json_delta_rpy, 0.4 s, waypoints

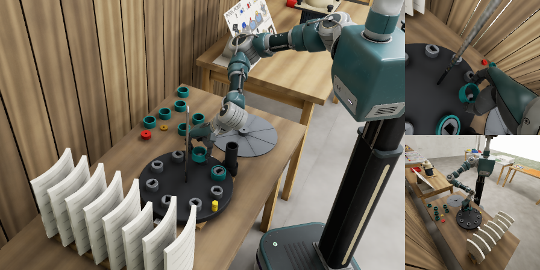R 484 -157 814, 0 0 -100, 74 -67 0, 45, tips 15 16 124, 24 75 125, 6 75 125, -10 43 56, -22 42 51. Base. Camera 754 883 1801, -20 -74 -64, -97 22 4

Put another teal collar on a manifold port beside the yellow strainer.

{"arm": {"position": {"x": -18.5, "y": 95.7, "z": -5.7}, "rotation": {"roll": 0.0, "pitch": 0.1, "yaw": 10.6}, "grip": 0.31, "thumb": {"thumb_x": 0.9, "thumb_y": 17.2, "thumb_z": -3.0}, "index": {"index_x": -1.1, "index_y": -9.4, "index_z": -1.5}, "middle": {"middle_x": -0.2, "middle_y": -9.5, "middle_z": -2.7}, "ring": {"ring_x": -0.1, "ring_y": 0.3, "ring_z": -0.2}, "little": {"little_x": 0.5, "little_y": -0.4, "little_z": 0.3}}, "base": {"forward": 0.0, "left": 0.1, "turn_left": 0.0}}
